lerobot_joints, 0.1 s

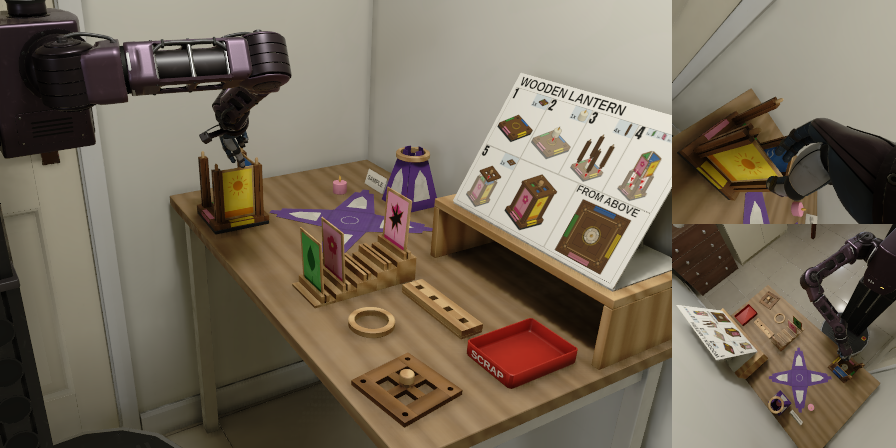R joints 93 16 -121 103 -138 25 -149, 466 106 976, 33 3 -94, 8 100 6, 26, tips 12 20 105, 20 59 106, 5 59 106, -8 33 55, -18 32 50. Torso joints 760. Base. Camera -144 -1269 1512, 49 76 -42, 84 -54 1
{"j1.pos": 93.2, "j2.pos": 15.6, "j3.pos": -120.8, "j4.pos": 103.3, "j5.pos": -137.5, "j6.pos": 25.1, "j7.pos": -149.3, "grip.pos": 32, "thumb_x.pos": 12.2, "thumb_y.pos": 20.2, "thumb_z.pos": 104.7, "index_x.pos": 20.2, "index_y.pos": 58.8, "index_z.pos": 105.7, "middle_x.pos": 5.3, "middle_y.pos": 58.9, "middle_z.pos": 105.6, "ring_x.pos": -8.3, "ring_y.pos": 33.3, "ring_z.pos": 55.1, "little_x.pos": -18.0, "little_y.pos": 32.4, "little_z.pos": 50.0, "t1.pos": 760.5, "forward.pos": 0.0, "left.pos": 0.0, "turn_left.pos": 0.0}

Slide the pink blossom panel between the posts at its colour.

{"j1.pos": 93.2, "j2.pos": 21.8, "j3.pos": -118.4, "j4.pos": 108.5, "j5.pos": -138.5, "j6.pos": 32.0, "j7.pos": -144.0, "grip.pos": 33, "thumb_x.pos": 12.3, "thumb_y.pos": 19.8, "thumb_z.pos": 104.8, "index_x.pos": 20.1, "index_y.pos": 58.9, "index_z.pos": 105.7, "middle_x.pos": 5.2, "middle_y.pos": 59.0, "middle_z.pos": 105.6, "ring_x.pos": -8.3, "ring_y.pos": 33.4, "ring_z.pos": 54.6, "little_x.pos": -17.7, "little_y.pos": 32.5, "little_z.pos": 49.8, "t1.pos": 760.4, "forward.pos": 0.0, "left.pos": -0.1, "turn_left.pos": 0.0}
